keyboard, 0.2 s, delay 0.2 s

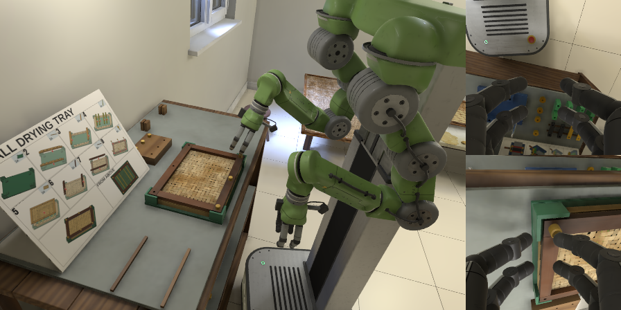R 75 587 917, -35 93 -14, -18 -22 -96, 22, tips 18 -19 147, 18 19 144, -18 19 146, -18 -19 146. L 218 674 595, -1 100 0, -7 0 -100, 35, tips 19 25 146, 18 -25 147, -18 -25 147, -18 25 147. Base. Camera 665, 5 56 83, 100 -10 0

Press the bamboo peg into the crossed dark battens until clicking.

R> index 0 1 1
